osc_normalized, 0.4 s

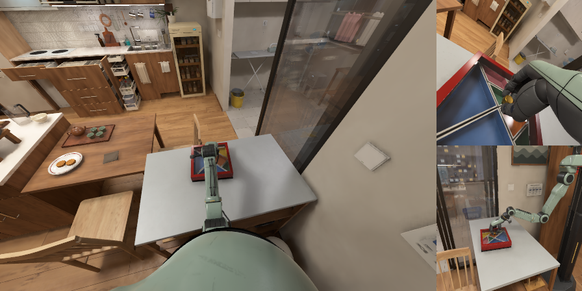R 707 190 94, 13 -2 -99, 97 19 12, 13, tips 19 38 148, 31 70 150, 7 70 149, -13 52 68. Base. Camera 110 16 848, 68 14 -72, 20 -98 0

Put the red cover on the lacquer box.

[0.007, -0.004, -0.044, 0.003, -0.012, -0.014, 1.00, 0.000, 0.000, 0.000, 0.000, 0.000, 0.000, 0.000, 0.000, 0.000, 0.000, 0.000, 0.000, 0.000, 0.000, 0.000]
